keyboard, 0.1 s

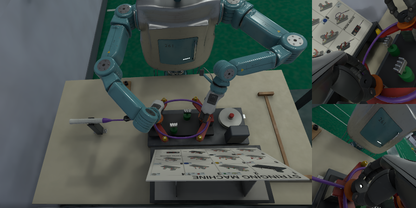R -62 789 361, 1 100 0, 38 -1 92, 31, tips 15 23 125, 24 69 125, 6 68 125. L 154 790 361, 1 100 0, 42 -1 91, 30, tips 16 -25 124, 24 -69 125, 6 -69 125. Base. Camera 972, -8 88 47, 100 9 0

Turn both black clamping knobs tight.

R> e10 x16 thumb 1 10 -2 index 0 -2 -1 middle 0 -2 -2 L> e10 x17 thumb 0 -3 -1 index 0 1 -1 middle 0 1 -1
